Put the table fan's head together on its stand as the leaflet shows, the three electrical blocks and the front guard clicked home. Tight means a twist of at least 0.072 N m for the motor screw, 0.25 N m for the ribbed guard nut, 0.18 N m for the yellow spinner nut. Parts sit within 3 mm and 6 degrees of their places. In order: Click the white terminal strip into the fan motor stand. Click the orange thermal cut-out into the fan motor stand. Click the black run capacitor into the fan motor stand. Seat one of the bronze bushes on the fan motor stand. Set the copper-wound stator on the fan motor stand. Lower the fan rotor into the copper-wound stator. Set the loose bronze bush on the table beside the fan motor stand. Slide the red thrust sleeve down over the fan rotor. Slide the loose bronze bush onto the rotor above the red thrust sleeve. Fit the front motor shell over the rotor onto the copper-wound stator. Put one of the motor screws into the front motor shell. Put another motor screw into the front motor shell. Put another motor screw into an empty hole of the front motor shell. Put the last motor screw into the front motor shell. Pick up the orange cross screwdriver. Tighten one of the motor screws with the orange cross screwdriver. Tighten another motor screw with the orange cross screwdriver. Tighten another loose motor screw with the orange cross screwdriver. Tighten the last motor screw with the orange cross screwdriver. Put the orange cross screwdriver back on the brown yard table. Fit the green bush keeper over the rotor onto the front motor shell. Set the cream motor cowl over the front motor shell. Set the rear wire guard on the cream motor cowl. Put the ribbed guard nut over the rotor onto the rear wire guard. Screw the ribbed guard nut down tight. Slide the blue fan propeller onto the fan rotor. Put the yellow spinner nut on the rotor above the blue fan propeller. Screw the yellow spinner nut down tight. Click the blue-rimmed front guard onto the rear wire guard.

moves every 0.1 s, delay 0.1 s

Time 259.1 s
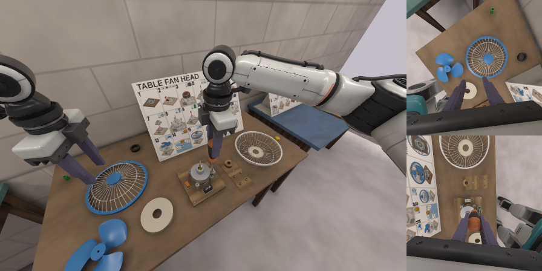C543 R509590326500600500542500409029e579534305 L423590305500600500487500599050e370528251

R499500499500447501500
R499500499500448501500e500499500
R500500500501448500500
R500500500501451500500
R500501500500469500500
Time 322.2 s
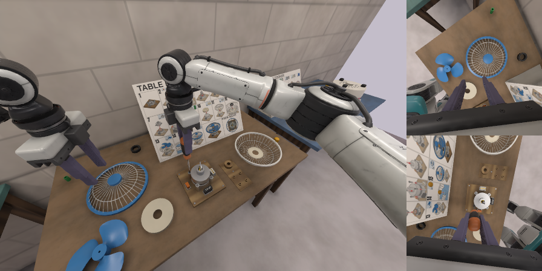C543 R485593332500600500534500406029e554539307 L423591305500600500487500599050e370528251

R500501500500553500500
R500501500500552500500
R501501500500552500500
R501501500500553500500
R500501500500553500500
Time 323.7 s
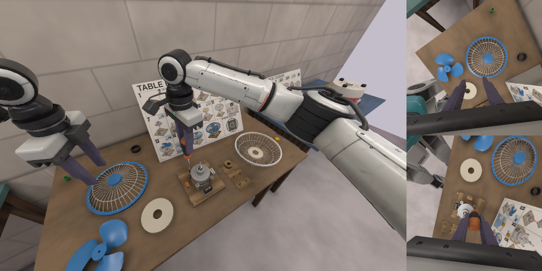C543 R485593332500600500443500582029e554541307 L423591305500600500487500599050e370528251

R500501500500549500500
R500498500500531500500
R500495500500507500500
R500495500500480500500
R500497500500458500500
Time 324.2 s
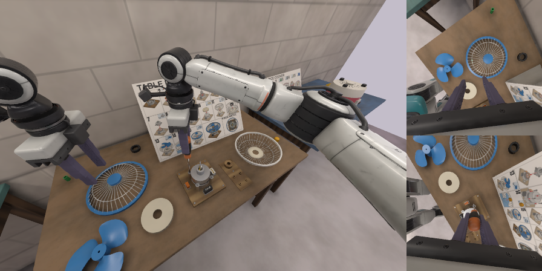C543 R485592331500600500503500600029e554540306 L423591305500600500486500599050e370528251

R500499500500449500500
R500500500500448500500
R500500501500448500500e502497500
R500500501500447500500
R500500500500447500500
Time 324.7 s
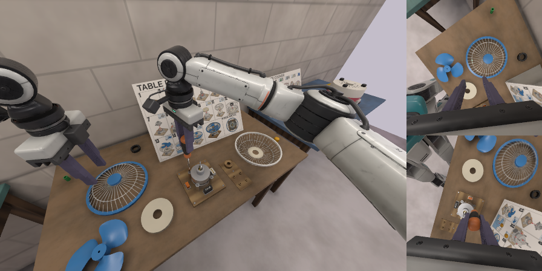C543 R485591332500600500424500565029e554540306 L423591305500600500487500599050e370528251

R500500500500448500500
R500499500500448500500e500496500 Le500501500
R500499500500448500500
R500499501500447500500
R500500500500447500500
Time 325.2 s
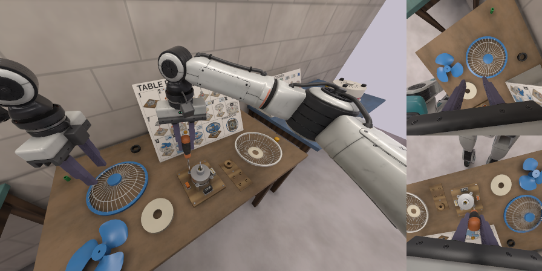C543 R485591332500600500404500473029e555539307 L423591305500600500487500599050e370528251

R500500500500448500500
R500500500500448500500e499496500
R499500500500447500500
R499500499501447500500
R500499499501448500500
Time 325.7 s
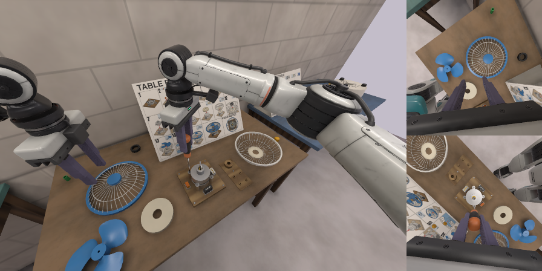C543 R485591332500600499470499405029e555537306 L423590305500600500486500599050e370528251

R500500500500448500500e500496500
R500500500500447500500
R500500500500447500500
R500500500500448500500
R500499500500448500500
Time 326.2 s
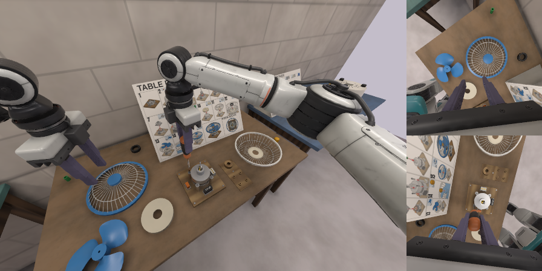C543 R485591331500600500563500423029e555538306 L423591305500600500487500599050e370528251

R500499499500447500500
R500500499500451500500e500498500
R500502500500470500500
R500503501500489500500
R500504500
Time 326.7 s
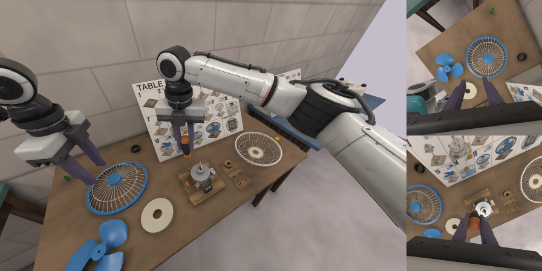C543 R485591331500600500600500496029e555537306 L423590305500600500486500599050e370528251

R500503500
R500502500
hold
hold
R500501500500522500500
R500501500500544500500
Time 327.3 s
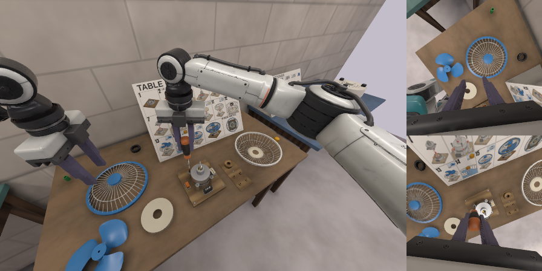C543 R485592331500600500600500498029e554538307 L423590305500600500486500599050e370528251

R500501500500552500500e501499500
R500501500500552500500
R500501500500553500500
R500501500500553500500
R500501500500552500500
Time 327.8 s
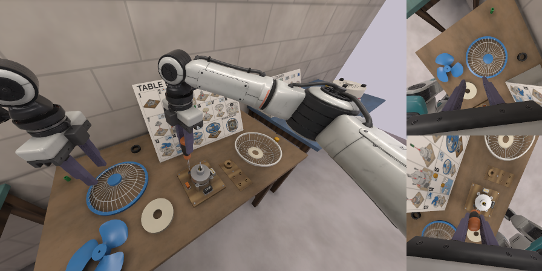C543 R485593332500600500559500420029e555539307 L423591305500600500487500599050e370528251

R500501500500552500500e500500500
R500501501500553500500
R500501501500553500500
R500501501500553500500e500501501
R500501500500552500500
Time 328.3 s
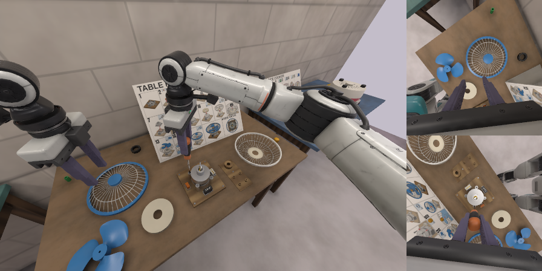C543 R485594332500600500465500406029e555540307 L423592305500600500487500599050e370529251

R501501500500552500500
R501501500500553500500
R501501501500553500500e500500501
R500501500500552500500
R500501500500552500500
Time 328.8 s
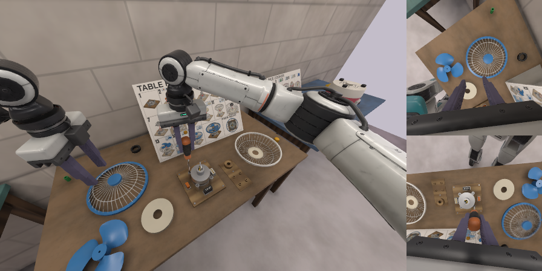C543 R485593332500600500401500487029e555540307 L423591305500600500486500599050e370528251

R500501500500553500500
R500501500500553500500e501500500
R500501500500553500500
R500501500500553500500
R500501500500552500500
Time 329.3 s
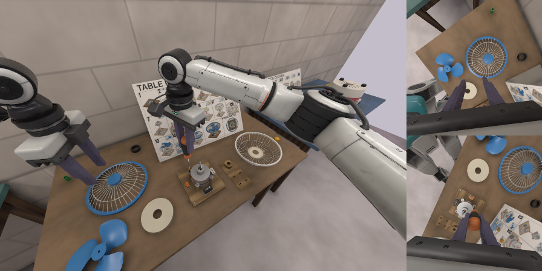C543 R485592332500600500428500569029e554540307 L423591305500600500487500599050e370528251

R500501500500552500500
R500501500500549500500e500501500
R500498500500531500500
R500495500500507500500
R500495500500480500500
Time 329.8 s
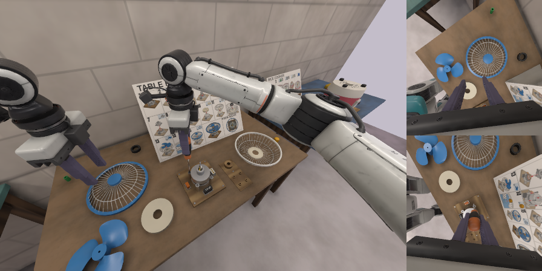C543 R485593331500600500504500600029e554542306 L423591305500600500487500599050e370528251

R500497500500458500500
R500499500500449500500
R500500500500448500500
R500500501500448500500e502496501
R500500501500447500500
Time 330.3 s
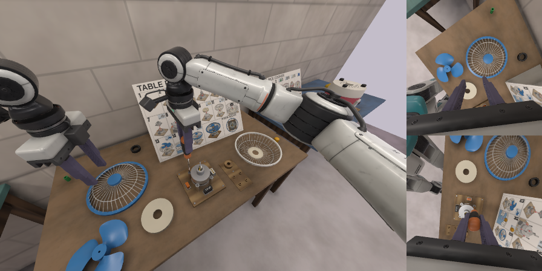C543 R485592331500600500431500573029e554540306 L423591305500600500487500599050e370529251

R500499500500447500500
R500499500500448500500
R500500500500448500500e501496499
R500500500500448500500
R500499500500447500500
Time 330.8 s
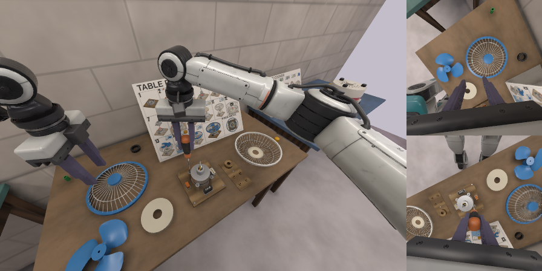C543 R485591332500600500400500492029e555539306 L423590305500600500486500599050e370528251

R500500500500447500500
R499500500500448500500
R499500500500448500500e499495500
R500500500500447500500
R500500500501447500500
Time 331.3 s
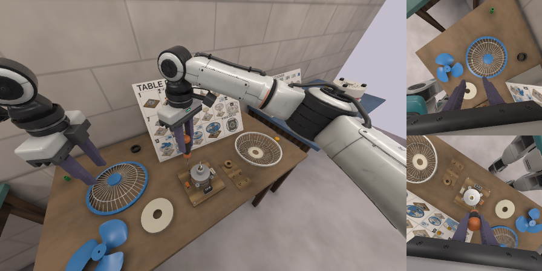C543 R485592332500600500451500413029e554539306 L423591305500600500487500599050e370528251

R500500499500448500500
R500499499500448500500
R499500500500447500500
R500500500500447500500
R500500500500448500500e501496500 Le500500499
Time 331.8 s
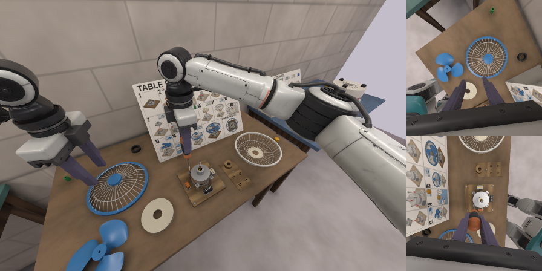C543 R485592332500600500555500417029e554539306 L423591305500600500487500599050e370528251

R500500500500448500500
R500499500500447500500
R500499499500451500500
R500502500500470500500
R500503500500489501500
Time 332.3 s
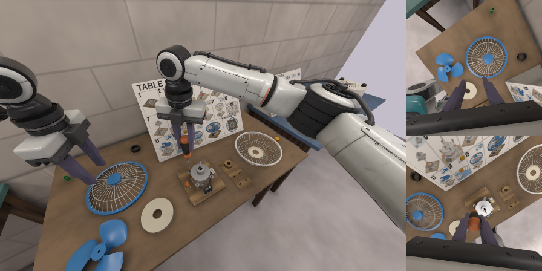C543 R485591331500600500599500488029e554537306 L423590305501600500487500599050e370528251

R500504500
R501503500
hold
R500501500
hold
hold
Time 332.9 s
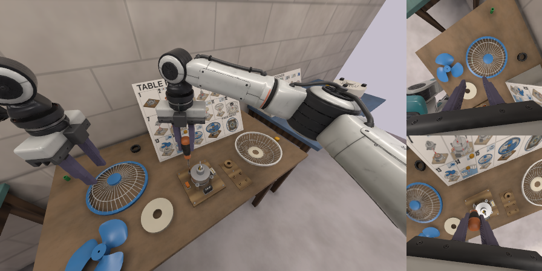C543 R485592331500600500600500498029e555538307 L423590305500600500487500599050e370528251

R499501500500522500500
R499501500500544500500e500498500
R500501500500552500500
R500501501500553500500
R500501501500552500500
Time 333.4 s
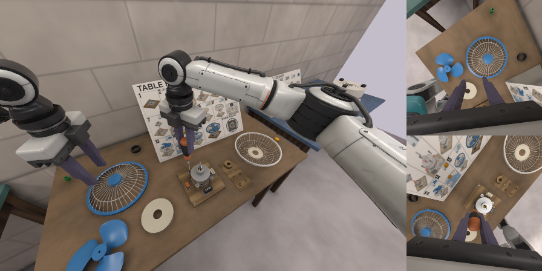C543 R485593332500600500574500433029e555539307 L423591305500600500487500599050e370528251

R500501501500552500500
R500501500500553500500e500500501
R500501500500553500500
R500501501500552500500
R500501501500552500500e500501500
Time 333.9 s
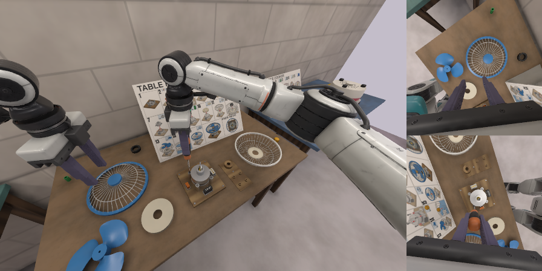C543 R485593332500600500485500401029e555540307 L423591305500600500487500599050e370528251

R500501501500553500500
R501501500500553500500
R501501500500552500500
R501501500500552500500e501500501
R500501500500553500500
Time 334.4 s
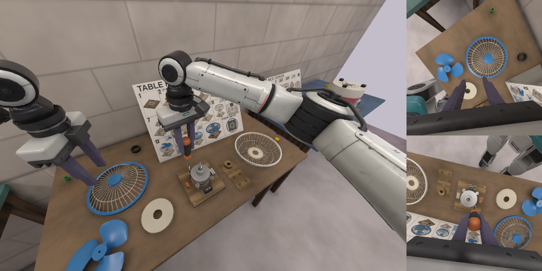C543 R485593332500600500414500449029e554541307 L423591305500600500486500599050e370528251

R500501500500553500500
R500501500500552500500
R501501500500552500500e501501500
R501501500500553500500
R501501500500553500500
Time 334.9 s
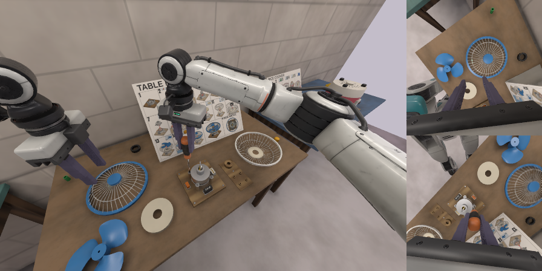C543 R485593332500600500415500553029e554541307 L423591305500600500487500599050e370528251

R500501500500552500500
R500501500500552500500e499502500
R500501500500553500500
R500501500500549500500
R500498500500530500500
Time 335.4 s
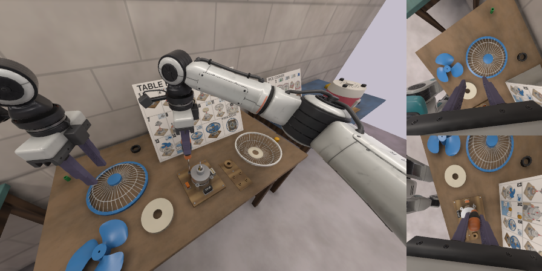C543 R485593331500600500495500600029e554543306 L423591305500600500487500599050e370528251

R500495500500507500500
R500495500500480500500
R500497500500459500500e502495500
R500499501500449500500
R500500501500448500500
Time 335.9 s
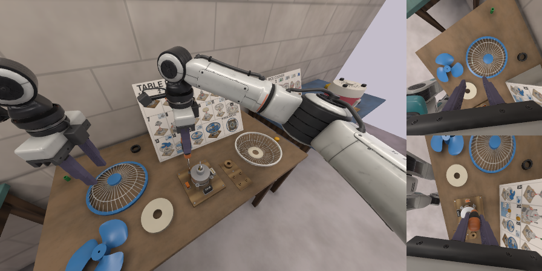C543 R485591331500600500464500593029e554542306 L423591305500600500486500599050e370528251

R500500500500448500500
R500500500500447500500e501494501
R500499500500447500500
R500499501500448500500
R500500500500448500500
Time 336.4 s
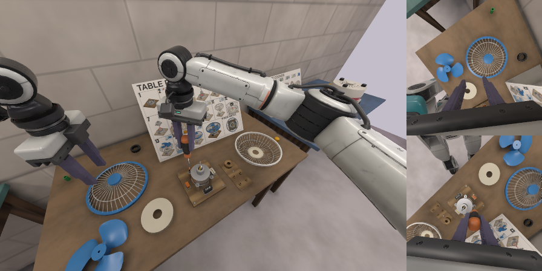C543 R485591332500600500402500521029e555540306 L423590305500600500486500599050e370528251

R500500500500448500500
R500500500500447500500
R500500500500447500500e499496501
R499500500500447500500
R500499500501448500500
